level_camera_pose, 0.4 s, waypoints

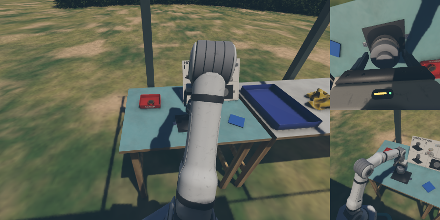R 167 518 666, 1 100 0, -100 1 0, 95. Camera 668, 0 65 76, 100 0 0
R542629416501600500400501500095

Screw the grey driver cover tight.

R542614416501600500400501500110
